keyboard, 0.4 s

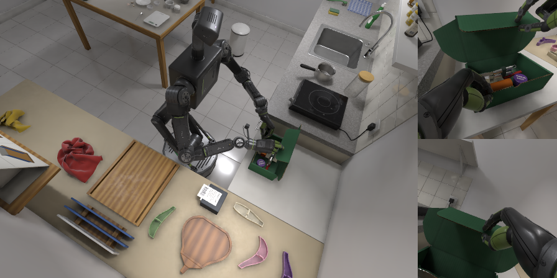R 477 1024 562, 84 54 1, 52 -80 -28, 11, tips 16 40 122, 22 62 125, 6 71 127, -11 43 56, -22 42 51. L 461 1161 716, -19 82 -54, -87 11 47, 0, tips 16 -42 122, 22 -54 123, 4 -53 122, -11 -43 57, -22 -42 51. Base. Camera 1240, 8 86 50, 100 -9 0

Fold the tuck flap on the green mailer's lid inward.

R> f6 w1 j1 z31 thumb -2 -23 4 index 0 11 1 middle 1 17 0 ring 0 -3 8 little 0 -1 6 L> d1
